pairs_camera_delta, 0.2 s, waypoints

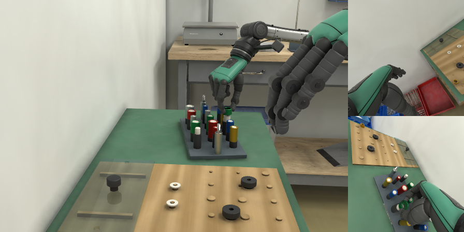R 146 -22 1100, 1 95 32, -79 20 -57, 9, tips 16 30 124, 15 65 125, 6 45 63, -10 42 56, -22 42 51. L 167 1 427, 0 95 30, 100 1 -2, 96, tips 15 12 123, 21 -106 124, 4 -106 125, -13 -107 122, -28 -104 102. Base. Camera 1227, 1 -95 -31

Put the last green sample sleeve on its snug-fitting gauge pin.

R: position x=+0 y=+9 z=+3 rotation rx=+0.0 ry=+0.2 rz=-0.6 grip=-9 thumb thumb_x=+1 thumb_y=+14 thumb_z=-4 index index_x=+2 index_y=-13 index_z=-4 middle middle_x=+0 middle_y=+0 middle_z=+0 ring ring_x=+0 ring_y=+0 ring_z=+0 little little_x=+0 little_y=+0 little_z=+0 | L: position x=+0 y=+0 z=+0 | base forward=+0 left=+0 turn_left=+0.0
